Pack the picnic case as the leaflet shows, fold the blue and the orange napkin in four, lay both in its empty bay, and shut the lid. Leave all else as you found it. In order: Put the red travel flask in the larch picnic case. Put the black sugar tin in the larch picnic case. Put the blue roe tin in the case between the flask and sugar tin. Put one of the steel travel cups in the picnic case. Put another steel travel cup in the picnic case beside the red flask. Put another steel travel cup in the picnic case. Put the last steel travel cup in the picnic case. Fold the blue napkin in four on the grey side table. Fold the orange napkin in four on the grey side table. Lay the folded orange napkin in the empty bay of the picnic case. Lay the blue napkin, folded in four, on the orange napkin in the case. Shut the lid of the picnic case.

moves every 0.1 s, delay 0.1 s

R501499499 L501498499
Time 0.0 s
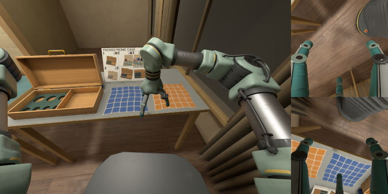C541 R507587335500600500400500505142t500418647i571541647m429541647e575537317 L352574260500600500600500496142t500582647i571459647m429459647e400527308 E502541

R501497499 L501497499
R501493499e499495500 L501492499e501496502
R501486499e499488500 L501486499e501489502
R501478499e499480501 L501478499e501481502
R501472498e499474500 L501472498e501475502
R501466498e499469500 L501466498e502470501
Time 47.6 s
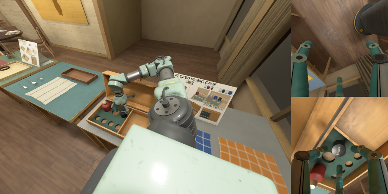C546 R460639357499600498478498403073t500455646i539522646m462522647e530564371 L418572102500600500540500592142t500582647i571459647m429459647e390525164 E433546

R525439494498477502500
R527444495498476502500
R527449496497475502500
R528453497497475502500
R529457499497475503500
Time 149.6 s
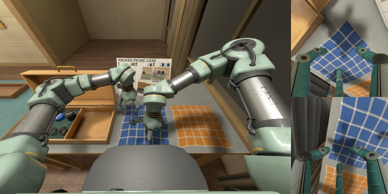C546 R506623303500600492522507597055t500464646i531518646m469518646e567536321 L481624349500600499519501598074t500551647i536479647m464479647e421568319 E500546

R477522484498486502500 L544516540501489500500t500489500i497502500m504502500
R480523486498488501500 L538516536501490500500t500496500
R486521490499492501500 L528518528501492500500t500492498i487507496m513507496
R491518493500494501500 L519518520501494499500t500496500i499500500m501500500
R496511496 L510514511t500492499i492504498m508505498
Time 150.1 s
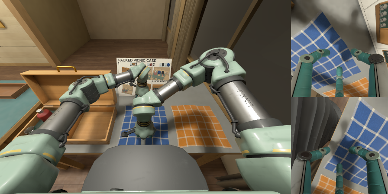C546 R497632297500599490505510599055t500464646i531518646m469518646e556543323 L497632364499600499505501600052t500539646i527484646m473484646e442571322 E500546

R499506498500499500500 Lt500498500i506497501m495497501
Lt500499500m496498501
hold
hold
hold
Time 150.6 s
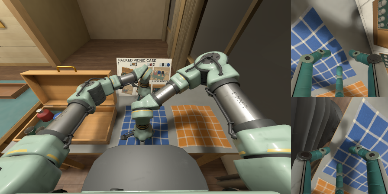C546 R497635297500599490503510599055t500464646i531518646m469518646e556545324 L499635366500600500503500600055t500536646i531482646m470482647e444572322 E500546

hold
hold
R499498499 L499498498
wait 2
L499499499
hold
R500499499
hold
R499504499 L499503499
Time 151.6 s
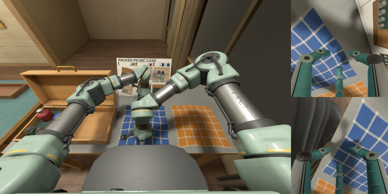C546 R497634297500599490503510599055t500464646i531518646m469518646e556545324 L499635366500600500503500600056t500536646i531482646m469482647e444572322 E500546

R499513499 L498512499500501501500
R498522498 L496521500
R498528498 L496527500e506520495
R498527498 L497526500
R499522498501501500500 L498523499
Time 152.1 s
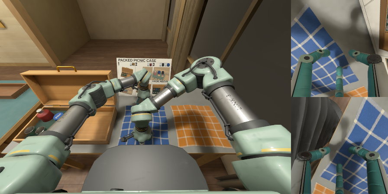C546 R496643297500599490503510599055t500464646i531518646m469518646e554551324 L498642367500600500504500600056t500536646i531482646m469482647e445577321 E500546

R499514499 L499516498
R500508499 L500509498
Rt500500501i501501501 L499505498
L499505499m498499501
Rm501501502 Li499499501
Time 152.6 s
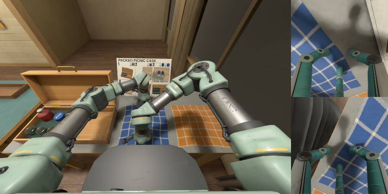C546 R496645298500600491504509600055t500464646i530517645m468518646e553553325 L498646367500600500504500600055t500536646i532483646m470483646e445580321 E500546

Ri502502502
Rt500502500i500501502m502500502 Lt500498500i498500501m500500501
R500505499t500504499i497499500m503499500 Lt500497500i496501500m503502500
Rt500508498i492497498m508497498 L499505498t500494499i492504499m508504499
R500506500t500509497i489495497m511495497 Lt500498501i498501501m502501501
Rt500505499i493497499m507497499 L499505497t500498500i498501500m501501500
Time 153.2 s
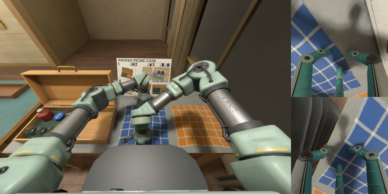C546 R496645298500600492504508600050t500468646i529516645m470516645e553553325 L498646368500600500504500600051t500533646i529483646m472484646e446580321 E500546

R500504500t500505499i494496499m507496499 Lt500495499i495503499m504503499
Rt500502500i498498501m503499501 L498505496t500493498i493504498m506504498
R501503499t500504499i496497500m505497500 L498505496500500500500t500491498i491506498m508506498
R501503499t500502500i499499501m502499501 Lt500496499i496503499m504504499
Rt500504500i496497500m504498500 L499504497t500495499i495505499m505504499
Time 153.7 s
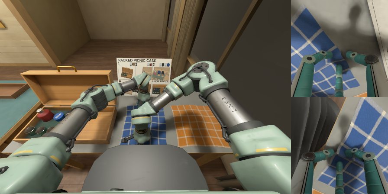C546 R496646298500600491504509600031t500476644i519512643m480512643e553553325 L497646367500600500504500600035t500526645i521486644m479487644e444580321 E500546

R500503499t500501501i499499501m501499501 Lt500497500i498503500m502502500
R500503499t500503500i496497500m504498500 L499504496t500495499i496504499m504503499
R501503499i499499501m501499501 Lt500498500i499502500m501502500
R501504499t500505499i496497500m505497500 Lt500496499i496504499m504503499
R501503499i496497500 L499504497t500499501i499502501m501501501
